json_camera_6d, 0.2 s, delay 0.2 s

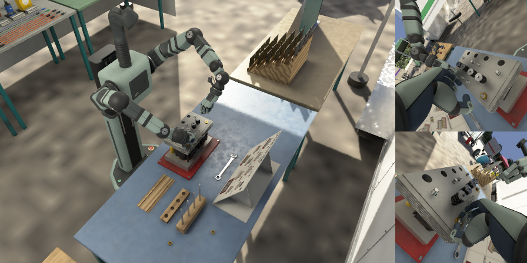R -53 71 1609, 1 68 74, 50 -64 58, 6, tips 15 26 90, 17 51 91, 5 37 57, -8 34 52. L 48 -103 1651, 2 68 74, 71 -52 47, 15, tips 14 -20 91, 14 -58 91, 5 -37 63, -8 -34 55. Base. Camera 1428, -1 -68 -74
{"right": {"position": [-0.053, 0.071, 1.609], "rotation": [-0.867, -0.362, 0.343, 0.499, -0.640, 0.584], "gripper": 0.006, "thumb": [0.015, 0.026, 0.090], "index": [0.017, 0.051, 0.091], "middle": [0.005, 0.037, 0.057], "ring": [-0.008, 0.034, 0.052]}, "left": {"position": [0.048, -0.103, 1.651], "rotation": [-0.703, -0.516, 0.489, 0.711, -0.525, 0.469], "gripper": 0.015, "thumb": [0.014, -0.020, 0.091], "index": [0.014, -0.058, 0.091], "middle": [0.005, -0.037, 0.063], "ring": [-0.008, -0.034, 0.055]}, "base": [0.000, 0.000, 0.000]}

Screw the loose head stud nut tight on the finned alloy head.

{"right": {"position": [-0.055, 0.071, 1.609], "rotation": [-0.154, -0.725, 0.671, 0.988, -0.120, 0.097], "gripper": 0.000, "thumb": [0.015, 0.035, 0.087], "index": [0.017, 0.041, 0.087], "middle": [0.005, 0.037, 0.054], "ring": [-0.008, 0.034, 0.048]}, "left": {"position": [0.047, -0.103, 1.650], "rotation": [-0.703, -0.515, 0.490, 0.711, -0.524, 0.469], "gripper": 0.014, "thumb": [0.014, -0.020, 0.090], "index": [0.014, -0.058, 0.092], "middle": [0.005, -0.037, 0.063], "ring": [-0.008, -0.034, 0.055]}, "base": [0.000, 0.000, 0.000]}
